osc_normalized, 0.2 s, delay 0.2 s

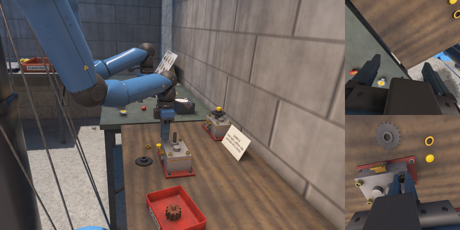R 433 55 99, 0 0 -100, 0 100 0, 12. L 395 347 171, 0 0 -100, -70 -71 0, 94. Base. Camera 257 -781 517, 22 91 -36, 97 -22 4

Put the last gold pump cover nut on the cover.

[-0.001, -0.001, -0.024, 0.000, 0.000, 0.000, 1.00, 0.000, 0.000, 0.000, 0.000, 0.000, 0.000, -1.00, 0.000, 0.000, 0.000]
